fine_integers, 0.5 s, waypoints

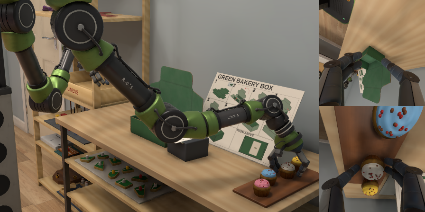R 710 -477 36, 23 6 -97, -26 97 0, 55, tips 0 -37 146, 12 36 147, -12 36 147. L 533 378 204, 12 -51 -85, 85 49 -18, 44, tips 0 31 146, 12 -30 146, -12 -30 147. Base. Camera -414 -1141 614, 62 73 -28, 77 -64 1
70975,-47750,3559,-3756,28786,438,5541,0,-3694,14572,1151,3554,14659,-1152,3558,14659,53271,37797,20430,13006,23862,-5720,4405,0,3102,14555,1152,-3011,14624,-1152,-3014,14651,0,0,0

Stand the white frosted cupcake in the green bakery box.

71026,-47698,3259,-3749,28765,408,2835,0,-2457,14392,1152,2563,14577,-1151,2600,14588,53173,37847,20356,12998,23863,-5749,4403,0,3066,14589,1152,-3022,14617,-1151,-3026,14645,-2,9,0
